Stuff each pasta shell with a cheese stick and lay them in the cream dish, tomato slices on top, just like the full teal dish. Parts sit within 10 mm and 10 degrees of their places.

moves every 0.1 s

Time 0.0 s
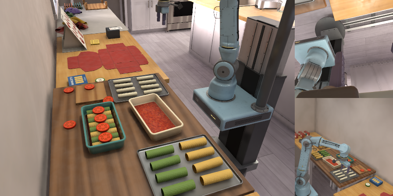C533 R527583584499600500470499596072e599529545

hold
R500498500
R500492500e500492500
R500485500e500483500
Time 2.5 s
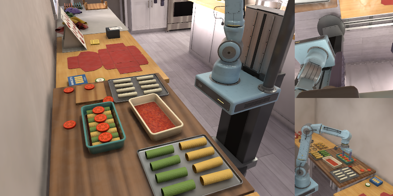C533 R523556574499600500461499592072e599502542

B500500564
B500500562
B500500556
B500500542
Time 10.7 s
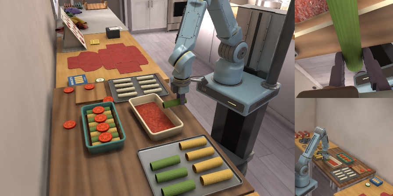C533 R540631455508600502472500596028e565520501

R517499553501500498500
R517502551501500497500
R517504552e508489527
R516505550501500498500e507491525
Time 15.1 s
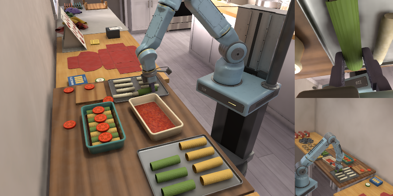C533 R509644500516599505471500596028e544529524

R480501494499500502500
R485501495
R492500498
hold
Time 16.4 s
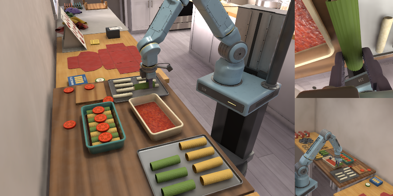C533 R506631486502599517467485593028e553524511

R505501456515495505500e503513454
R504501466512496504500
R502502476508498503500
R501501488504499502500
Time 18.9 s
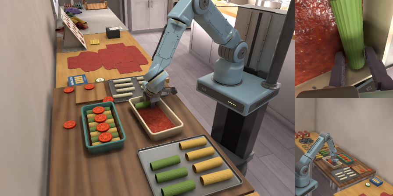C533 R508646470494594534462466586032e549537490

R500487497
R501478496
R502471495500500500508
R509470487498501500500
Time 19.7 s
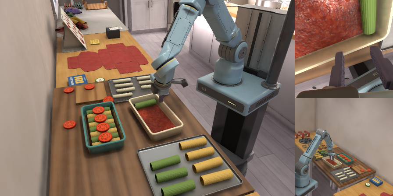C533 R518631455495596527465473590040e559529490

R529504459494502499500e505504488
R529504458493502499500
R528504459493503499500
R530503458493503499500
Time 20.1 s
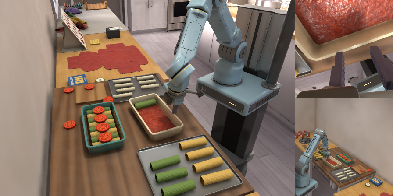C533 R530632436498598517468483593040e562531483

R530503458493502499500
R528503459493502499500
R529504458493503499500
R527503462493502500500
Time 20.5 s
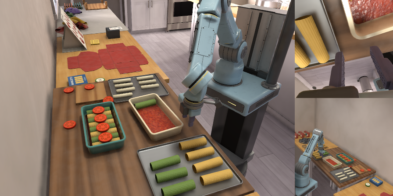C533 R543634418500600507471493596040e566534476

R525503465494502500500
R518502473495502499500
R512501482497501499500
R506500492
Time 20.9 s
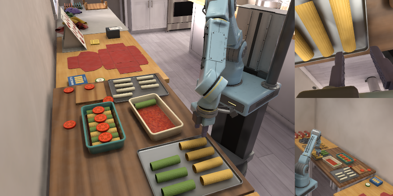C533 R552634406500600500474500596040e570536470

hold
hold
hold
hold
hold
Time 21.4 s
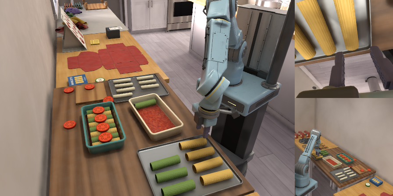C533 R553634405500600500473500596040e570537470

R498506499
R497513498
R497519498499500501500
R497521498e493512494
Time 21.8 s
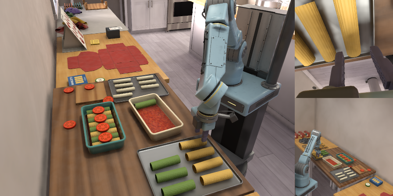C533 R552639404500600500474500596040e569539468

R498519500
R499514501
R501507501
hold
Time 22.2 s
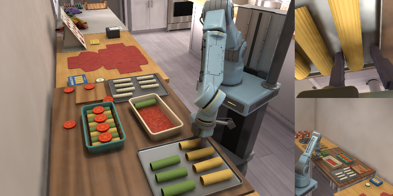C533 R551646405500600499473501596040e567543466

hold
R500500500500500500490
hold
hold
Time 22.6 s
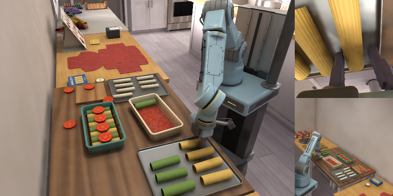C533 R551646404500600499473501596032e567543466

hold
hold
hold
R500500500500500500497
hold
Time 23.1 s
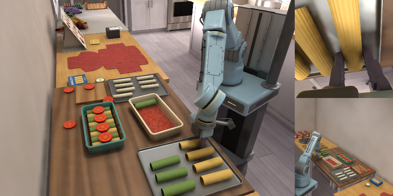C533 R551646404500600499473501596029e567543466

hold
hold
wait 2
R500491500
R500481500
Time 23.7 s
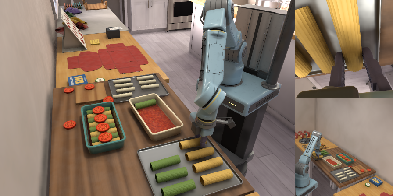C533 R551643404500600499473501596028e567542466

R499469503
R496462507501500499500
R492457517501501497500
R488459527501501496500
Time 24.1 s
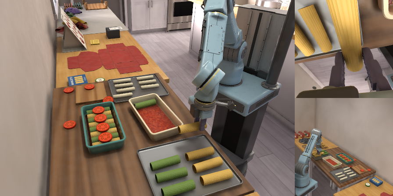C533 R549626410502600500474501597028e569534474

R483466536501500495500
R480475542501500494500
R479486544502500494500
R478492547502500494500
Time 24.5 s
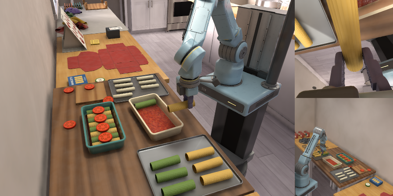C533 R540617428510599502474501597028e566525489

R477497549502500493500e485493531
R477499548502500493500e485495530
R477500548502500494500
R478500547502500494500
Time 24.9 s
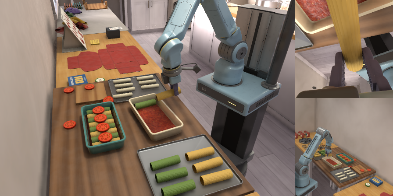C533 R530616450520598505474501597028e560522502

R477502549502501493500
R477504548502501493500
R478510547502500494500
R479517545502500494500
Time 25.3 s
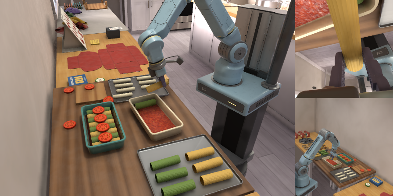C533 R520619471530595507475501597028e554523512

R481523539502500495500
R483526533501500496500
R488523525501500497500e481514511
R492517516501500498500
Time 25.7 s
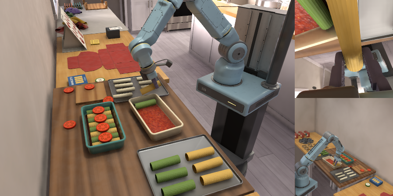C533 R513630484536593509475500597028e545529517

R497509507
hold
hold
hold
hold
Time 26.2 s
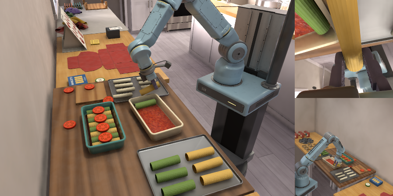C533 R513631485536593509475500597028e544530518

R503500506500500501500
R506501514499501502500
R511502525499501504500
R515503534499500506500
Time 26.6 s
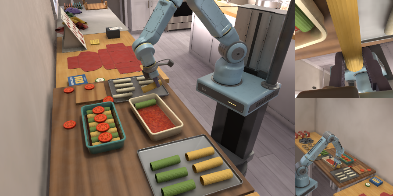C533 R515632491533594508476500597028e547527521

R518503539499501507500
R519503542498501507500
R519503543498501507500
R520503542499501507500
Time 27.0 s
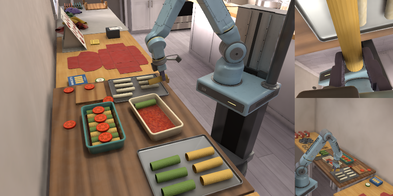C533 R525633512521598505477500597028e556519530

R518503539499501506500
R516502535499501506500
R512501527499500505500
R509501518499500503500
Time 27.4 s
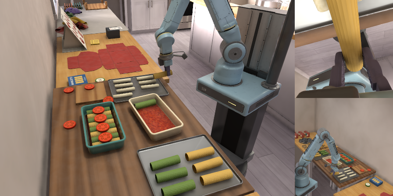C533 R531634526513599503478500598028e564514537

R504501509
hold
hold
hold
hold
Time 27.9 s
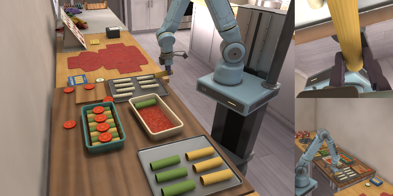C533 R532635527513599502478500598028e565513538

R503498496501500496500
R506496491502500491500
R509494485504499486500
R512493483504499482500
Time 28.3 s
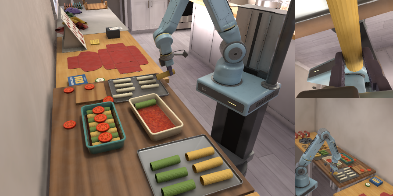C533 R535632523528596507478500597028e563514536

R509495484504499481500e479513495
R502500489504500482500
R494505493503500485500
R488507495503500488500
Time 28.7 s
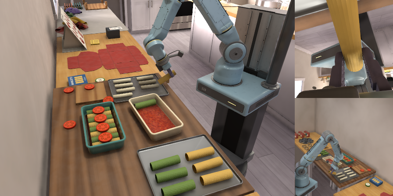C533 R535633518551585512477500597028e552521534

R482505496502500493500
R477503496
R475502495
R476503494
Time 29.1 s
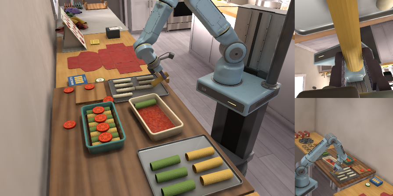C533 R525634516554583513478500597028e544528532

R480504495
R485504497
R489503498499500501500
R492503498499500503500
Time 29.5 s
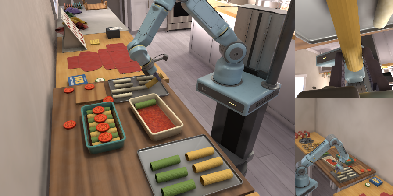C533 R519636515554583512477500597028e540532531

R497505499498500508500
R501508500497500513500
R502510501497500516500
R500510501496500517500
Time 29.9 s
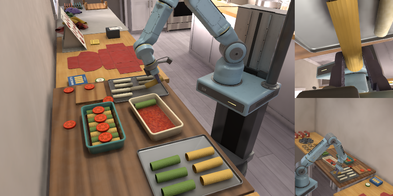C533 R518640515536593508477500597028e544528532

R498508500497500514500
R496506499498500510500
R496504498499500506500
hold
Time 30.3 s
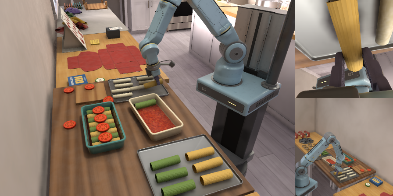C533 R517642514524597506477500597028e547525532

hold
R493502499499500503500
R484504497499500506500
R478504495499500506500
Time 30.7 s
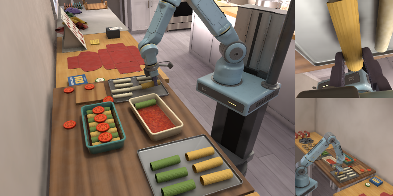C533 R512643513518598505477500597028e546526531

R474503494499500505500
R473503494499500504500
R474503494499500504500
R479501495
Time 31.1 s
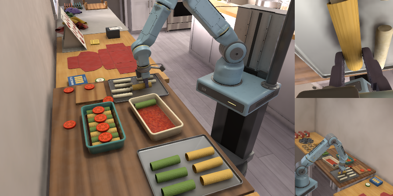C533 R501644511512599503477500597028e542530530

R486500497e493507503
R493500498
R497500500
hold
